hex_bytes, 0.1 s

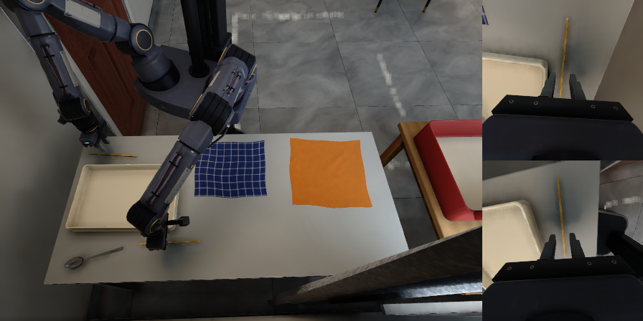R -518 910 566, 0 100 0, 6 0 100, 27. L -236 909 214, 0 100 0, 5 0 -100, 27. Base. Camera 986, 1 88 48, 100 -1 0

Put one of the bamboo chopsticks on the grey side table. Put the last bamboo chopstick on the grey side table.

7F98028D4800800800C1D7FE7FC8DC800800800C0D800800800
